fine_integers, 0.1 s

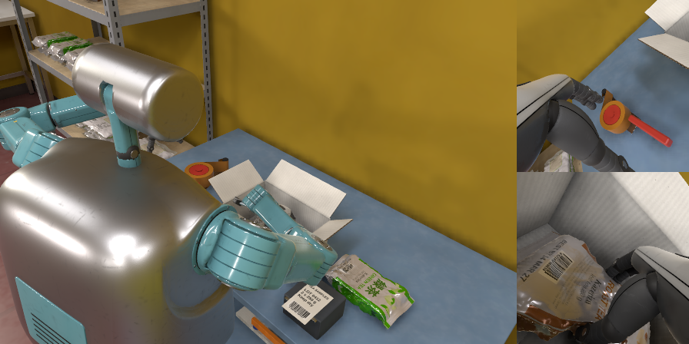R 547 -33 796, 0 0 -100, 98 -21 0, 62, tips 15 4 124, 21 81 126, 4 82 125. L 478 352 1018, 0 0 -100, -99 17 0, 96, tips 15 12 123, 21 -106 124, 4 -106 125. Base. Camera -338 -513 1707, 70 44 -56, 54 -84 2
54715,-3327,79576,24443,19714,-41,6211,1533,428,12416,2111,8087,12574,448,8191,12508,47827,35222,101794,-20240,23994,-52,9600,1519,1196,12311,2119,-10563,12425,409,-10617,12530,0,0,0

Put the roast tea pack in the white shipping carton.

54716,-3333,79560,24444,19712,-49,8974,1533,-972,12416,2111,10087,12574,448,10291,12608,47831,35220,101801,-20239,23995,-53,9600,1514,1192,12312,2123,-10561,12426,409,-10614,12531,6,1,-1
